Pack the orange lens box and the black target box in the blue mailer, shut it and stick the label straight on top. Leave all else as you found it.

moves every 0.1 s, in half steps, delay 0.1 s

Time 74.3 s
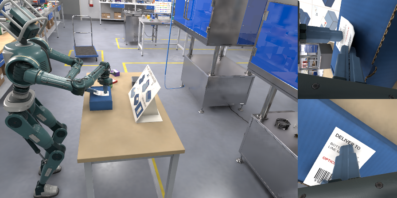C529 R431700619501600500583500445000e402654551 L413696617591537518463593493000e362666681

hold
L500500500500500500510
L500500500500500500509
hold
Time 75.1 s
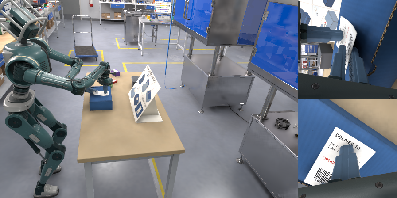C529 R431700619501600500583500445000e402654551 L411695617591537518463593493008e362666681

R496498499 L462482503
R487486497 L452476524500498502500
R474472494e505488486 L451470553499498504500
R467476490 L458468580497500513540
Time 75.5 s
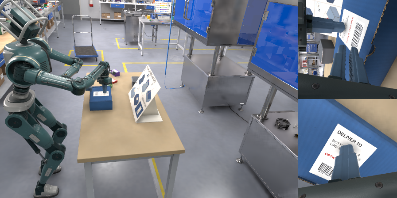C529 R428697619500600500583500445000e402653550 L402690622590539518462592492008e359666687

R463496491 L469470602494500528540e448452607
R469516493 L479470616491498541540e432434617
R483528496 L483470617489498550538e417424615
R493530498 L482470613488500554500e407420601
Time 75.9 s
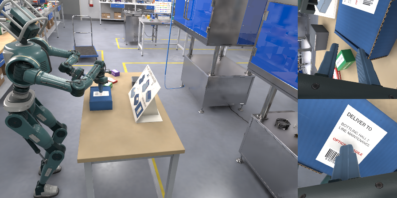C529 R422699618500600500583500445000e402655547 L397683645576563516438578488040e346653711

R498524500 L481470608488500554500
R498518500 L484472588489500546500
R498516500 L488480563492500533500
R496506499 L494490536495500520500
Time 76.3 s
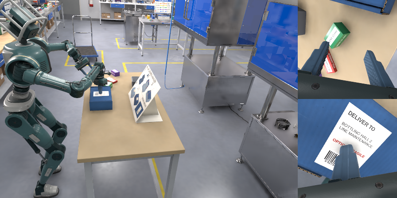C529 R422700618501600500583499445000e402656546 L393677664552585510417553484060e330641723

R491492498
R480478495
R469470493e505486488
R465482490e506482484
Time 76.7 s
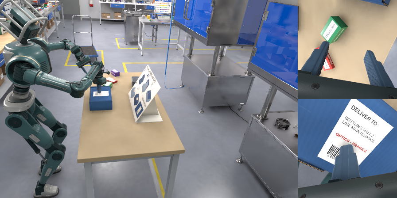C529 R418696617500600500584500445000e402654545 L393677666549587510415550483060e329640724

R467504492e503492485
R474522494e500502490
R487532497e497512495
R496530499
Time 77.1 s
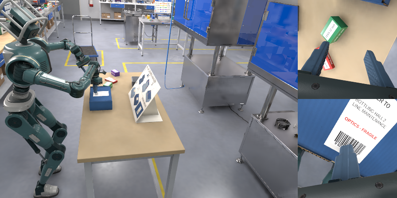C529 R412700616500600500583500445000e402654542 L393677665549587510415550483060e329640724

R500522500 L500500502
R500520500
R500522500
hold
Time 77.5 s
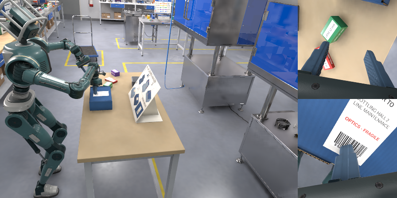C529 R413700616501600501583500445000e402655542 L393677666549587510415550483060e329640724

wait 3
L504502501
hold
hold
L502502501
hold
R498520500
R498510500
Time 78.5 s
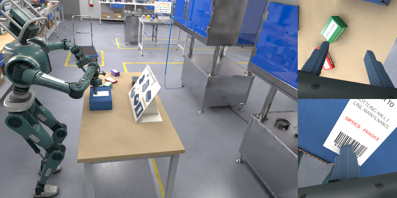C529 R413700616501600501583500445000e402655542 L393677666549587510415550483060e329640724

R500498500
R499476496
R499452488500500500540
R502442467500500500540e511458469
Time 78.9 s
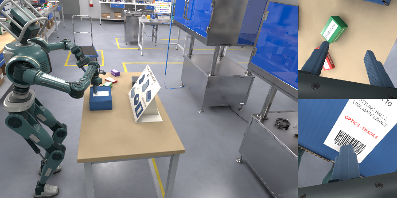C529 R412695615500600500583500445004e403653542 L393677666549587510415550483060e329640724

R505444443498500500540e512444446
R507450420498500500540e506440422
R508454407500500502538e495456411
R509454401e486466407
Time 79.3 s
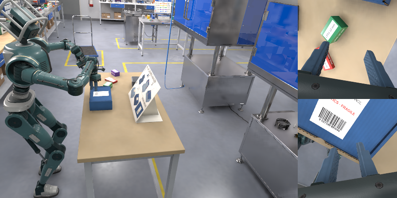C529 R414684599500600500583500445040e403642526 L393677666549587510415550483060e329640724

R508454399e477464407
R508456405498500500500e475456413
R508460414e471464425 Le502498500
R506470433
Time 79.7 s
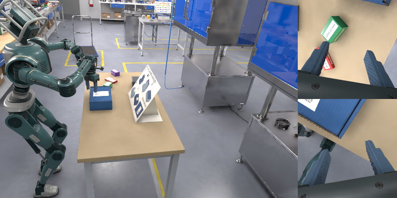C529 R415675579500600500583500445060e398634508 L393678666549587510415550483060e329640724

R505478453
R501492477
hold
hold
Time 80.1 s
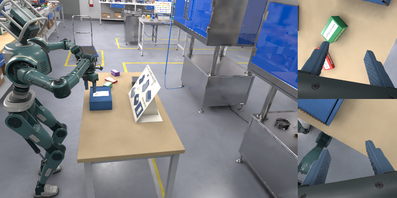C529 R415672573500600500583500445060e395633503 L393677666549587510415550483060e329640724

L500500500
hold
hold
hold
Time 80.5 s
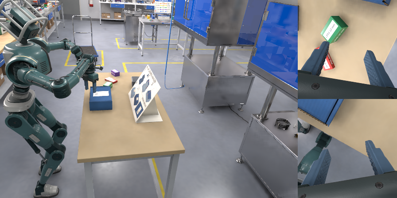C529 R415672573500600500583500445060e395633503 L393677666549587510415550483060e329640724

hold
hold
hold
hold
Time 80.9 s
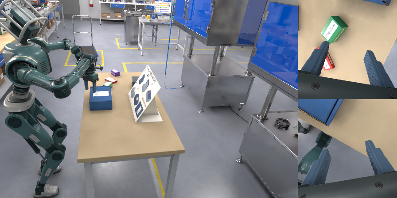C529 R415672573500600500583500445060e395633503 L393677666549587510415550483060e329640724

done
